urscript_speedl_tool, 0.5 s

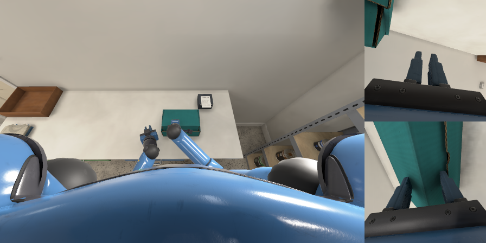R -42 751 354, 0 83 56, 0 56 -83, 57. L -219 720 317, -30 53 80, -94 0 -35, 17. Base. Head 0 63. Camera 897, 0 89 46, 100 0 0

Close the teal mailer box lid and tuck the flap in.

speedl(in_tool([-0.001, 0.010, -0.001, -0.14, 0.00, 0.00]), a=5) # right
rq_move(66) # right
speedl(in_tool([0.000, 0.000, 0.000, 0.00, 0.00, 0.00]), a=5) # left
rq_move(208) # left
set_base([0.000, 0.000, 0.000])
set_head([0.00, 0.00])
